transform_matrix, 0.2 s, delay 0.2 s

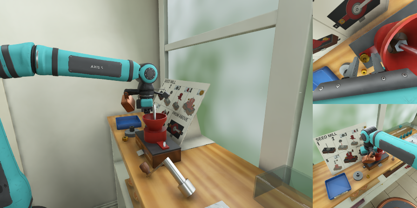R 546 38 88, 0 0 -100, -33 -94 0, 37. Camera 328 -615 334, 36 91 -22, 93 -38 -3
matrix: 0.944 -0.329 0.001 0.546 -0.329 -0.944 -0.002 0.038 0.001 0.001 -1.000 0.088; gripper: 0.037

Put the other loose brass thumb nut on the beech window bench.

matrix: 0.294 -0.956 -0.001 0.545 -0.956 -0.294 -0.003 0.037 0.002 0.002 -1.000 0.088; gripper: 0.042
